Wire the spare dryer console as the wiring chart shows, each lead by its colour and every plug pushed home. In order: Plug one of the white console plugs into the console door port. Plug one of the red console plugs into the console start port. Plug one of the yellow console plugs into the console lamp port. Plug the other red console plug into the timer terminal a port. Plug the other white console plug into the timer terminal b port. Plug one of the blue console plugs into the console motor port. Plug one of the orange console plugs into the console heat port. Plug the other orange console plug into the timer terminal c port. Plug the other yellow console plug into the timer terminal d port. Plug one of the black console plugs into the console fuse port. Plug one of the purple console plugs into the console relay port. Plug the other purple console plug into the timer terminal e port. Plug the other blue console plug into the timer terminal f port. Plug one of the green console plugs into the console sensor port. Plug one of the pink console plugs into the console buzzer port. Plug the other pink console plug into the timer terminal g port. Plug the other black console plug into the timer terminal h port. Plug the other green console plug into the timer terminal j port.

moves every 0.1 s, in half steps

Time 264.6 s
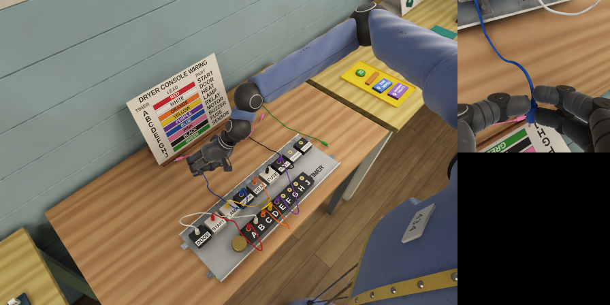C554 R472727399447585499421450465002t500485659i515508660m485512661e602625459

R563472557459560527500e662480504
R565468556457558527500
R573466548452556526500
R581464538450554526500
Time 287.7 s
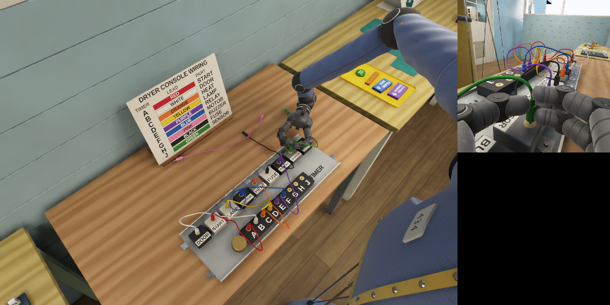C554 R558743436464513408407497536002t500484659i515507659m485512660e627628458

R499500494t500508495i500496498m500492496
R499502494t500512493i500492496m500488494
R499506494t500514492m500487494
R501508496i500492496
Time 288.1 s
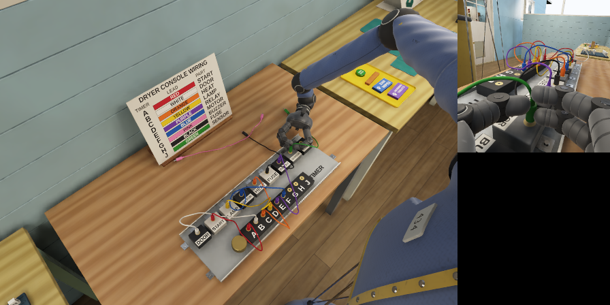C554 R558744436464513408407497536002t500484659i515506659m485511661e626628458

R501510496m500487493
R499512494t500514491i500492495
R499514494
Rm500486493
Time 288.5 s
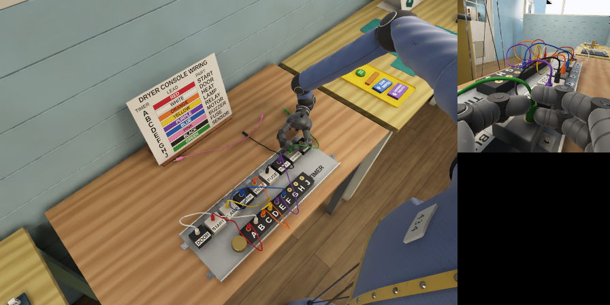C554 R558745436464513408407498536001t500485659i515506659m485511661e625630458

hold
hold
R502504498t500514492i500493496m500488493
R502502498t500505496i500502498m500497496
R501498496t500492500i500516501m500510498
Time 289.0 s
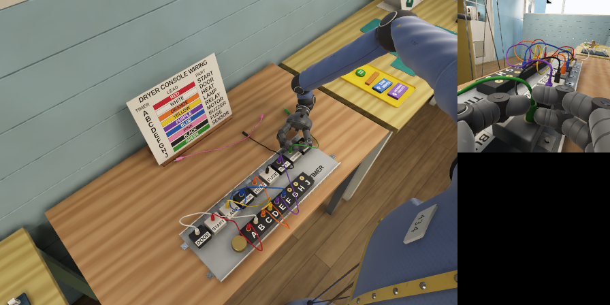C554 R558745436464514408407498536003t500484659i515508659m485512660e625630458

R501496496t500484500i500523501m500517499
Rt500482502i500521502m500518501
Rt500490501
Ri500504500
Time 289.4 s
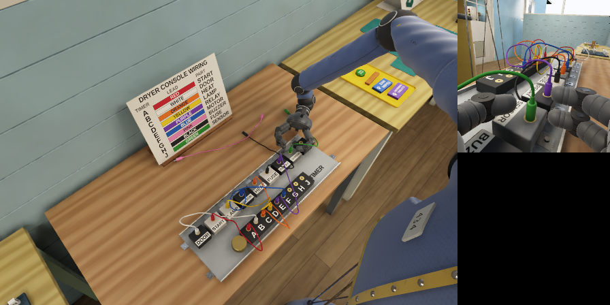C554 R558745436464513408407497536040t500467660i515530660m485529660e625629458

hold
Rt500501499
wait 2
R499496494
hold
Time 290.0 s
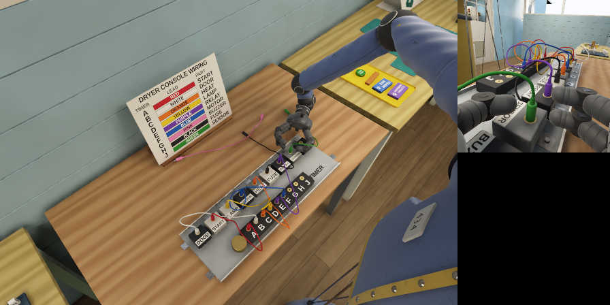C554 R558745436464513408407497536039t500468659i515530660m485530660e626629458

hold
hold
R493496514
R485490536
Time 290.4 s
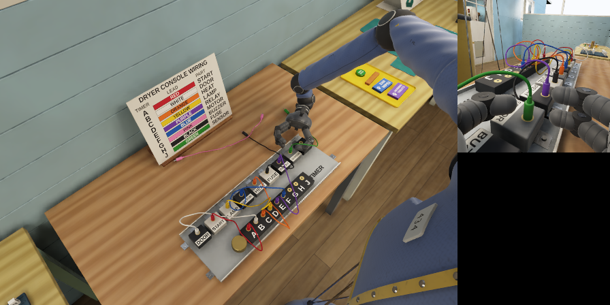C554 R557745438464513408407497536039t500468659i515530660m485530660e624629458

R473476559504500499500
R467458570509500496500
R471426559521500492500
R481400537533500489500
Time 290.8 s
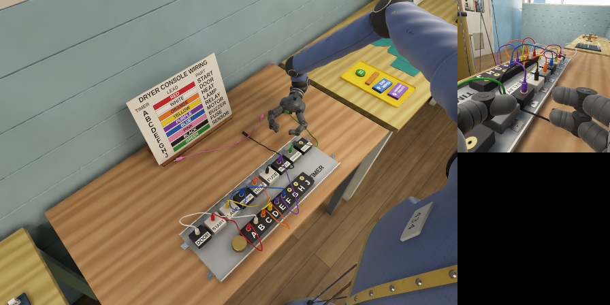C554 R551734452465524410407497536039t500468659i515530660m485530660e619620461

R493396516536500488500
R500404500534500489500
R494410499534500487500
R479412527544500485500
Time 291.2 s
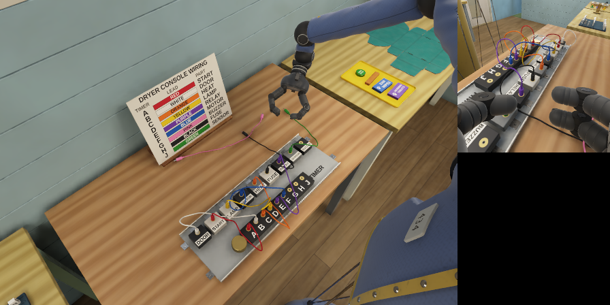C554 R549715454468551420406497535039t500468659i515530660m485530660e645604459

R464422554551498481500
R455450579555498481500e485464505
R449482592557500478500e457476511
R449510598559500478500e440484514
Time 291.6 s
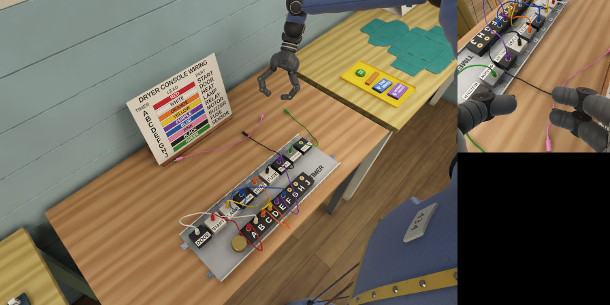C554 R540708473478582447406496533039t500468659i515530660m485530660e646596459

R453534591559498480500
R463568571557498480500
R476600544555500481500
R486620519551500481500
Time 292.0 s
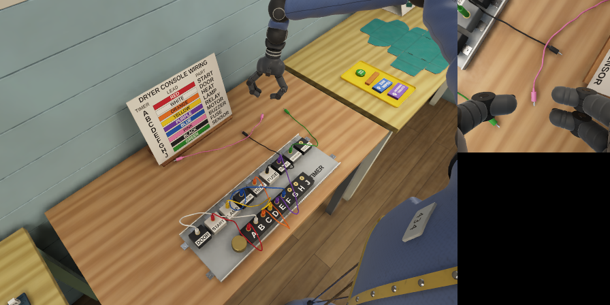C554 R533725488492598483405497531039t500468659i515530660m485530660e634597462

R493626506546500485500
R496618501536500488500e442538506
R498604500527500490500
R498578500517500494500
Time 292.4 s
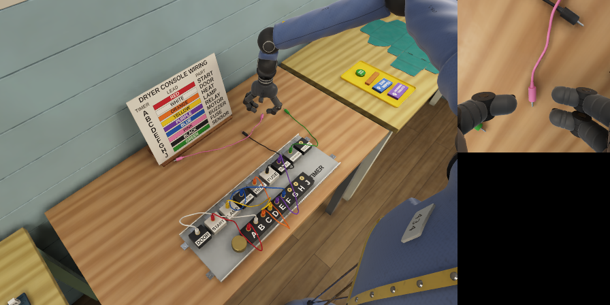C554 R532748490500600505405499530039t500468659i515530660m485530660e623604463

R502554498
R504526497
hold
hold
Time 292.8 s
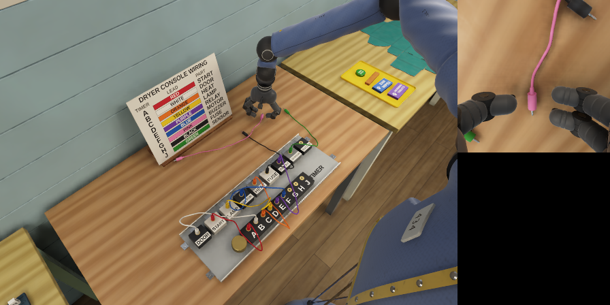C554 R532753490501600507405498531039t500468659i515530660m485530660e620607463

R501498496
R501500496500498500500t500505500i500495500m500495500
R501502496500496500500
R501504494500494500500i500495500m500495500
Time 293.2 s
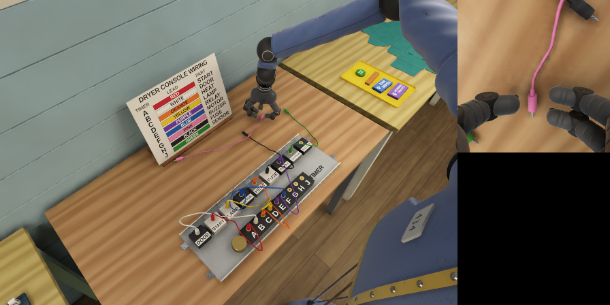C554 R532754490500600507404498529031t500473659i515526660m485526660e620607463

R501506494502492502500t500503500i500495500m500495500
R501510494502492502500i500495500m500495500
R501512494502494500500t500503500i500495500m500495500
R499514496500496500500t500503500i500495500m500495500
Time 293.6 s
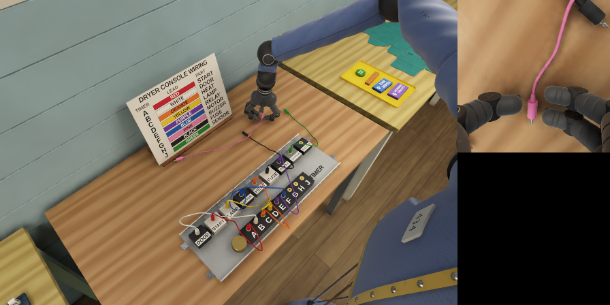C554 R532757489500600508403498524023t500475659i515521660m485521660e620608463

R499512496t500504500i500495500m500495500
R502510498t500504500i500495500m500495500
Rt500504500i500495500m500495500
Rt500504500i500495500m500495500
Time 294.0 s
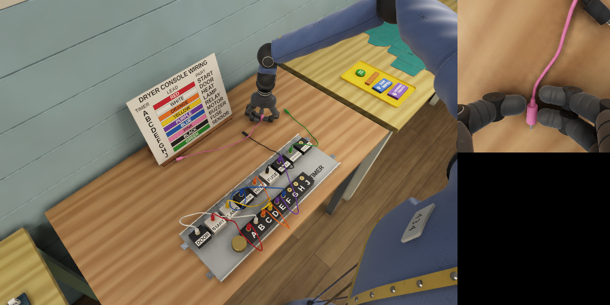C554 R532759489500600508403498523012t500480659i515515660m485515660e619609463

Rt500504500i500495500m500495500
Rt500505500i500495500m500495500
Rt500500499i500495500m500499500
Ri500495500
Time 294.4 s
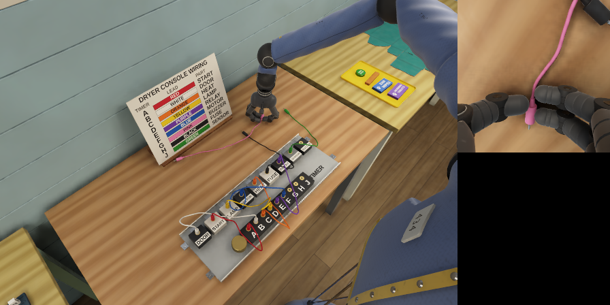C554 R532759489500600508403498523006t500482659i515509661m485512661e619609463

Ri500494499m500500499
Ri500494500
Rt500503499i500499499m500498499
Rt500505498i500499498m500496498
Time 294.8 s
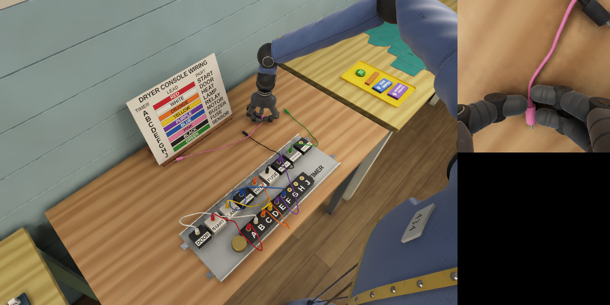C554 R532759489500600508403498523004t500482658i515506660m485512660e619609463

Rt500507497i500498497m500494497
Rt500506498i500497498m500495498
Rt500503499i500499499m500496498
Ri500499500m500496499
